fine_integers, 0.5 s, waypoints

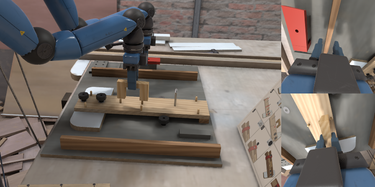R 420 214 936, 0 -1 -100, 5 -100 1, 21. L 391 546 893, 0 0 -100, 16 -99 0, 35. Base. Camera 654 -749 1411, -19 87 -46, 98 22 2
42014,21412,93603,31335,748,59,2117,39137,54602,89316,-31289,-2492,53,3464,0,0,0

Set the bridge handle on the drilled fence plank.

40860,23817,93203,31314,2079,-6,0,39126,54632,89334,-31293,-2498,46,3464,-14,51,5
